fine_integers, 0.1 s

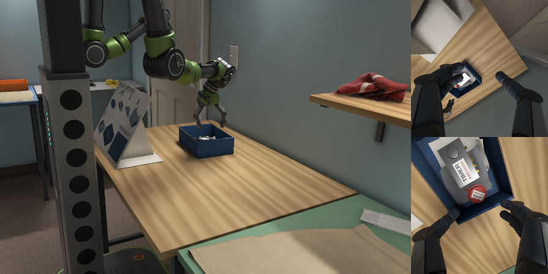R 435 -14 132, 15 -1 -99, 89 -43 14, 73, tips 0 -46 146, 12 45 147, -12 45 146. L 376 309 337, 0 0 -100, 76 66 0, 58, tips 0 38 146, 12 -37 147, -12 -37 146. Base. Camera -278 -1198 537, 48 82 -32, 87 -49 3
43528,-1432,13158,25748,16309,1947,7343,0,-4568,14558,1152,4482,14651,-1152,4488,14630,37641,30904,33729,-13033,-28571,-41,5801,0,3821,14570,1151,-3692,14660,-1151,-3688,14643,0,0,0

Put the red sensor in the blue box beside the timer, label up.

42222,-3290,14926,27231,14177,1818,8163,0,-4906,14556,1152,4826,14648,-1152,4832,14627,37623,30895,33740,-13033,-28569,-46,6858,0,4226,14568,1151,-4231,14660,-1152,-4228,14642,10,11,1
